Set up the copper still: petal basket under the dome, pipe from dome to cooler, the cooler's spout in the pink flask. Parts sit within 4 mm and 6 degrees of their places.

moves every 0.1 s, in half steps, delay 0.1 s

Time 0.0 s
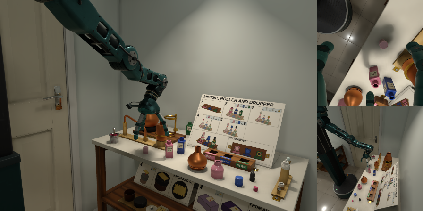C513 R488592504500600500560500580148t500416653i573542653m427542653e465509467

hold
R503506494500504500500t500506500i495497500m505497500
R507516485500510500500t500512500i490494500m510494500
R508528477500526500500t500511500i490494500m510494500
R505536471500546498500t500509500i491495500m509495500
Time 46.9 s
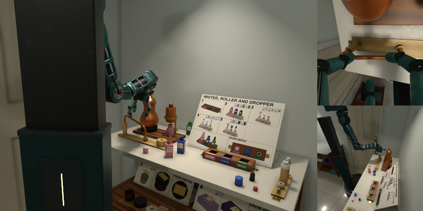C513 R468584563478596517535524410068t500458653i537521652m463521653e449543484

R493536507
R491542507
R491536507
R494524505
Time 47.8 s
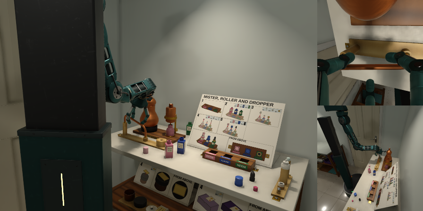C513 R466594565478596517535524410068t500458653i537521652m463521653e448543484

hold
Rt500517499i488493500m518490495
Rt500507500i489494499m519489493
Rt500503500m518490492
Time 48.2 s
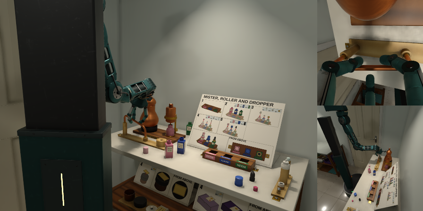C513 R466594565478596517535524410035t500477652i525514653m478513651e448543484

Rm515492494
Rm514492494
Rm514492494
Rt500502499i497498499m514492492
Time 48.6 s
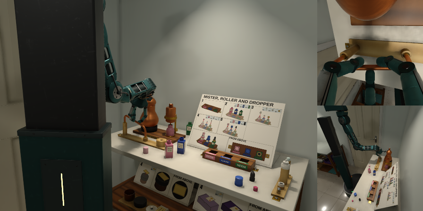C513 R466594565478596517535524410021t500477653i520512653m491505646e448543484

Rt500503499i496498499
Rt500504498i494497498
Rt500506497i493496497
R500500500i492496496
R500488500
R500472500
R500458502502500500500
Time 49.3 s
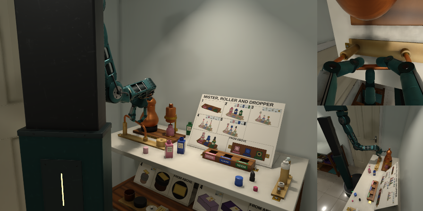C513 R466593565478596517535524410020t500478652i519511653m492505647e448543484

R504448504
R519434510
R536422520
R547416527
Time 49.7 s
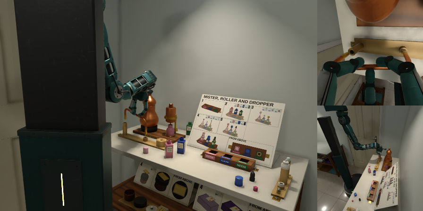C513 R468582566478596518535525410019t500478652i519511653m492505647e450542486

R551414529
R553414529
R555412528
R557412528
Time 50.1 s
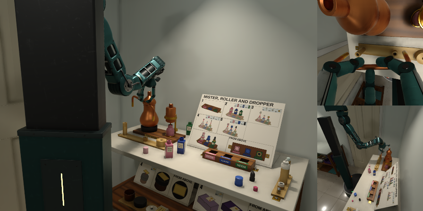C513 R478564572478596518535525410019t500478652i519511652m492505647e459536496

R559416530
R562424534
R564436536
R557458530500500498500
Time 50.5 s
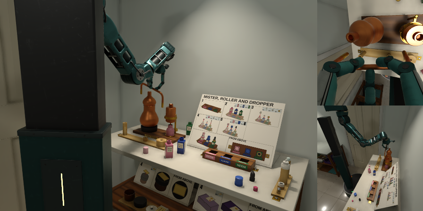C513 R491546578478596518535525410019t500478652i519511652m492505647e471524507

R547480523
R528498515
R511508507
hold
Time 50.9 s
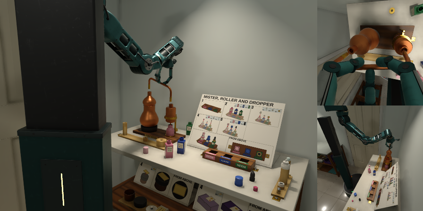C513 R501541583478596517535524410019t500478652i519511652m492505647e479515512

hold
hold
R500512500498500500500
R500524500
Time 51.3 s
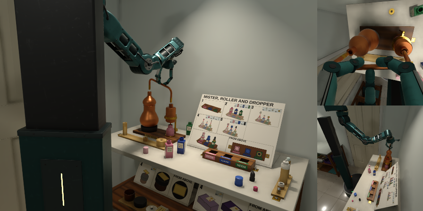C513 R501542584478596518535524410019t500478652i519511652m492505647e479515512

R498530500498500500500
R498528500
R500522500
R500516500
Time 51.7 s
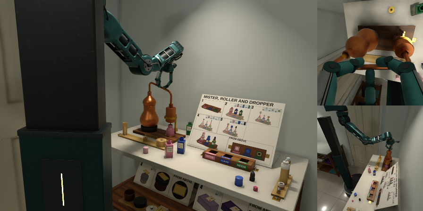C513 R501548584478596516535523409019t500478652i519511652m492505647e478516511

hold
R500502500
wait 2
Rt500501500i499500500m507496496
Rt500501500m501500500
Rt500499500i501500500m499500500
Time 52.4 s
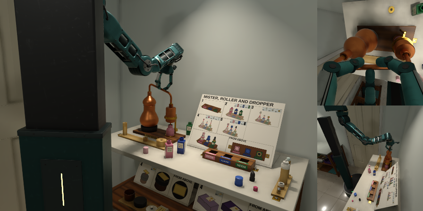C513 R501549584478596516535523409021t500477653i519511653m491505647e477517511

Rt500498500i501501500m499501500
Rt500497500i502501500m499501500
Rt500497500i503502500m498501500
Rt500491500i508505500m488507503
Rt500493500i508505500m483510504
Rt500496500i505503500m486508504
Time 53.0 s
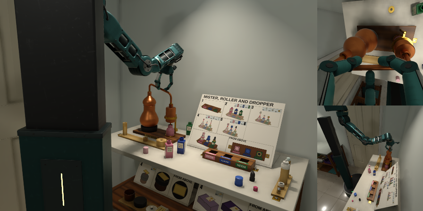C513 R501550584478596516535523409035t500470653i525514653m484509649e477517511

Ri501501500
R502494500
R504482498
R508466495
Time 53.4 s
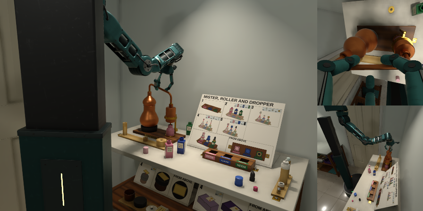C513 R501550584478596516535523409047t500468653i528516653m473515652e478517511

R509450493
R509434491
R509418491
R509414493
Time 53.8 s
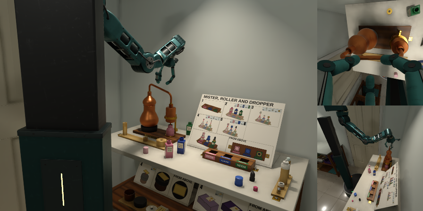C513 R503537582479596516535523409046t500468653i528516653m473516652e480513512

R509422493
R508440495
R504460498
R502478498
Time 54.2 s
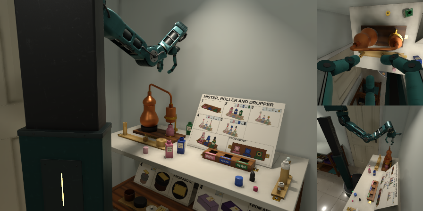C513 R505522581479596516535523409046t500468653i528516653m473516652e484506515

hold
R500498500
hold
hold
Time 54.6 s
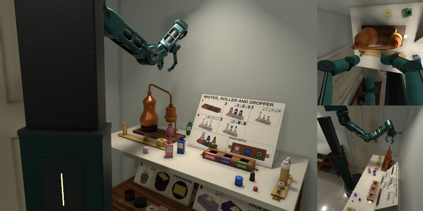C513 R505520581478596516535523409046t500468653i528516653m473516652e485505515

hold
hold
hold
hold
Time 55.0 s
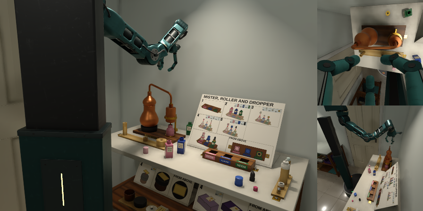C513 R505520581478596516535523409046t500468653i528516653m473516652e485505515

hold
hold
hold
hold
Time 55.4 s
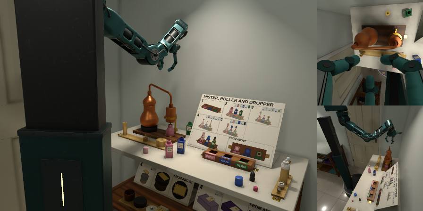C513 R505521581478596516535523409046t500468653i528516653m473516652e485505515

done
